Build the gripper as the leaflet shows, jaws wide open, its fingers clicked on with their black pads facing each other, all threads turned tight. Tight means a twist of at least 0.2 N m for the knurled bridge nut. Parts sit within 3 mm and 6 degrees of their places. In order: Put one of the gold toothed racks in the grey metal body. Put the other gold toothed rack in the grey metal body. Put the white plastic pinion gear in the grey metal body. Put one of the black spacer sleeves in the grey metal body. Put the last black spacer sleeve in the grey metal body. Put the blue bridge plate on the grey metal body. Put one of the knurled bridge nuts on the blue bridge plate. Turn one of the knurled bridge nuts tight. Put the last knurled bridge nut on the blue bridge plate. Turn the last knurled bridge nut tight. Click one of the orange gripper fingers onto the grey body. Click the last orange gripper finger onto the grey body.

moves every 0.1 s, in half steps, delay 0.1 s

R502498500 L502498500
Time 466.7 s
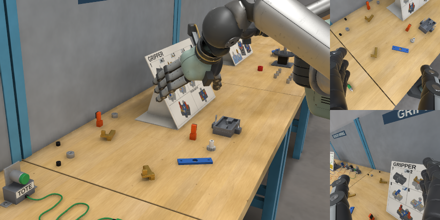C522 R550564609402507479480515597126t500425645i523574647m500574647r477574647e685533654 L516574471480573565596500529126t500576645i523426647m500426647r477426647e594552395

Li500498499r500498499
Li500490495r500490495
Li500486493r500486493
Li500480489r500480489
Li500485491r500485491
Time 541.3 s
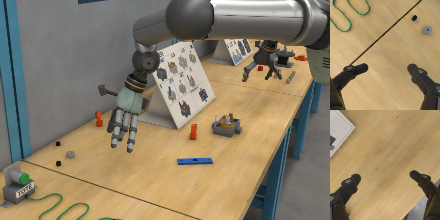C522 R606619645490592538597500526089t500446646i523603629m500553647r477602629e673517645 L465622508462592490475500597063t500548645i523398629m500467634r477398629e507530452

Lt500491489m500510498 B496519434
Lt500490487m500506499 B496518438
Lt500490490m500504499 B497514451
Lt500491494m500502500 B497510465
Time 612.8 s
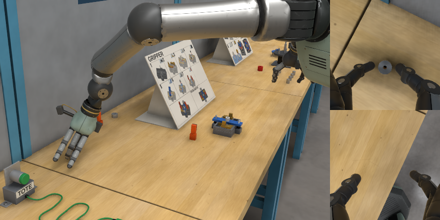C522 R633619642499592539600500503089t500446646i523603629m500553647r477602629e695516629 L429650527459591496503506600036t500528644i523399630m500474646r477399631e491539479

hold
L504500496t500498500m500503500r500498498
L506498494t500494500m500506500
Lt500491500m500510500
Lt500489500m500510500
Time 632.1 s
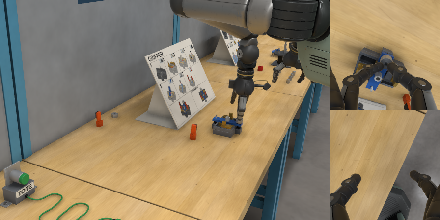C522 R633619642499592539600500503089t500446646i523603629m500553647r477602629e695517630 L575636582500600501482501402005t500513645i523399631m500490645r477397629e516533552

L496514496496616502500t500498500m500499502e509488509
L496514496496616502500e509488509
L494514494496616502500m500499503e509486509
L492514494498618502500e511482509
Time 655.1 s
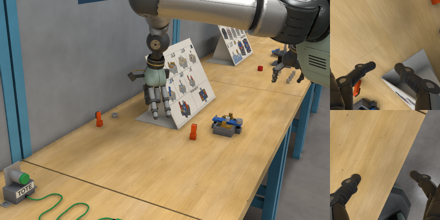C522 R633619642499592539600500503089t500446646i523603629m500553647r477602629e695516629 L486624569492599514446484583033t500526645i523399630m500475647r477397629e491526490

L423504521514424495500
L428504524514424493500
L428504524516424493500
L428504526517424491500
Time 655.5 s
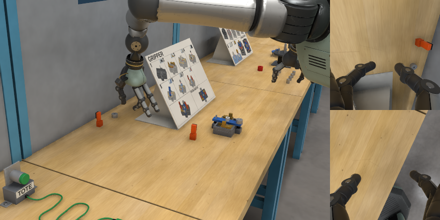C522 R633619642499592539600500503089t500446646i523603629m500553647r477602629e695516630 L469625574489598518409483538033t500526645i523399630m500475647r477397629e490529493

L428504524517426491500
L428504526517424489500
L428504526519424489500
L434506530519426489500
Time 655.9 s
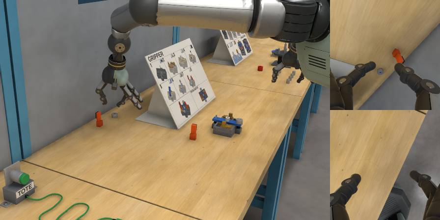C522 R633619642499592539600500503089t500446646i523603629m500553647r477602629e695516629 L453627580487597522402491482033t500526645i523399630m500475647r477397629e491533500

L443508539519428487500
L478514567517440489500
L518520591512454493500e522522592
L552524603506474496500
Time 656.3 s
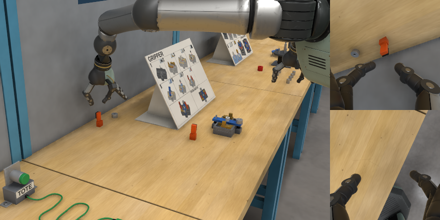C522 R633619642499592539600500503089t500446646i523603629m500553647r477602629e695516629 L443629589485595526419503441033t500526645i523399630m500476647r477397629e493537509

L566522592502492500500
L554524564
L530524530
L513514511
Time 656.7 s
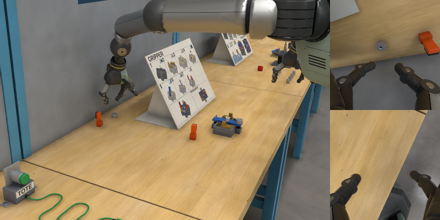C522 R633619643499592539600500502089t500446646i523603629m500553647r477602629e695516630 L454635608484595527427506432033t500526645i523399630m500476647r477397629e498541525

hold
hold
hold
hold
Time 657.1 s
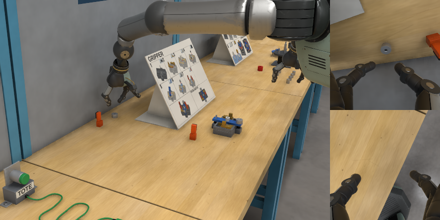C522 R633619642499592539600500503089t500446646i523603629m500553647r477602629e695516629 L455637609483595527427507432033t500526645i523399630m500476647r477397629e499543527

hold
hold
L504496496
hold
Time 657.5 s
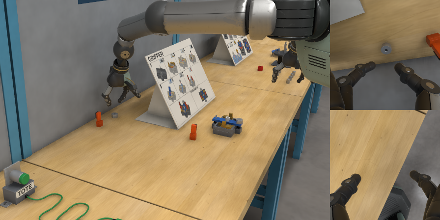C522 R633619642499592539600500503089t500446646i523603629m500553647r477602629e695516629 L456637609484595527427507432033t500526645i523399630m500476647r477397629e499543527

hold
hold
L502508500t500502500m500498500
L502520502
L504532502
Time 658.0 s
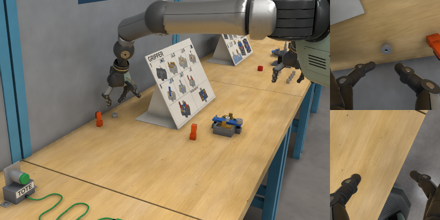C522 R633619642499592539600500503089t500446646i523603629m500553647r477602629e695516629 L456638610484595527427507432033t500527645i523399630m500475647r477397629e499543527

L502538502
L504540502
L502532500
L502524498
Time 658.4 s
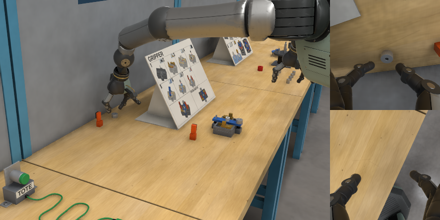C522 R633619643499592539600500503089t500446646i523603629m500553647r477602629e695516629 L456647611484595527427507432037t500528645i523399630m500474647r477397629e502549531

L502516498
L504508498
hold
hold
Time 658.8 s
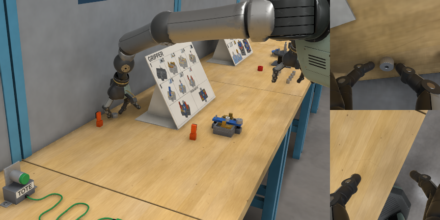C522 R633619642499592539600500503089t500446646i523603629m500553647r477602629e695516629 L456650611484595527427507432037t500528645i523399630m500474647r477397629e503551532

L502498494500498502500t500496500i500499499m500504500
L503500492t500493500m500507500
Lt500490500m500510500
Lt500497499m500504499
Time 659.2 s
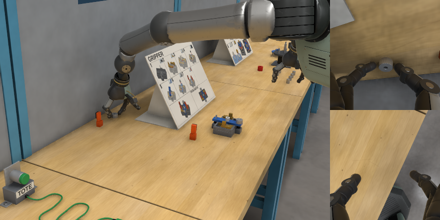C522 R633619643499592539600500503089t500446646i523603629m500553647r477602629e695516629 L456651610482595527428506431029t500525645i523399631m500478647r477397629e503551531

Lt500490497i500501500m500515495r500503503
Lt500482493i500503502m500526488r500506505
Lt500479492i500506505m500529486r500506505
Lt500485495i500506504m500520492r500506505
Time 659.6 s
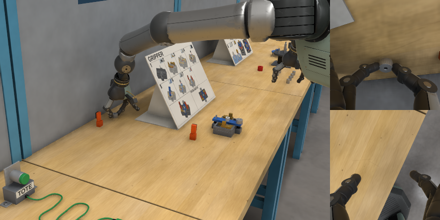C522 R633619643499592539600500503089t500446646i523603629m500553647r477602629e695516629 L456651610482595526428506431018t500520644i523404635m500484646r477401632e503551531

Lt500490497i500505503m500514495r500506505
Li500504502r500506505
L502494498i500507504r500506504
L502488498i500507504r500504503
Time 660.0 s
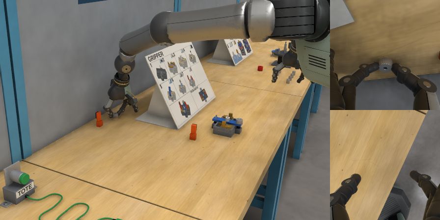C522 R633619642499592539600500503089t500446646i523603629m500553647r477602629e695516629 L456651610483595526427506431019t500520644i523412640m500483646r477409639e503551531

L502480498i500507504r500503502
L502474496i500506503r500503502
L502480496i500505502r500501501
hold
